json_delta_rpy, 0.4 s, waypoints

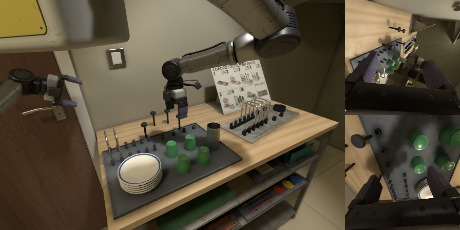R 345 -170 176, 1 0 -100, -72 -69 -1, 94. L 277 248 266, 65 -61 -45, 24 -39 89, 94. Base. Camera -270 -334 474, 86 25 -45, 25 -97 -6

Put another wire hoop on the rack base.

{"right": {"position": {"x": -77.4, "y": 131.1, "z": -5.2}, "rotation": {"roll": 0.1, "pitch": 0.3, "yaw": -1.6}}, "left": {"position": {"x": 0.0, "y": 0.2, "z": 0.3}}}
